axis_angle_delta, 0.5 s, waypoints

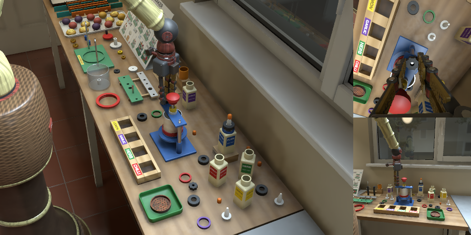R 643 -6 1035, 0 0 -100, 72 69 0, 25. Base. Camera 515 -1274 2001, 10 76 -64, 99 -12 1

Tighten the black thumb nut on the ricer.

position: 0.0 -0.1 0.0; rotation: 0.00 -0.01 -1.00 61.9; gripper: 3.6
base: 0.0 0.0 0.0
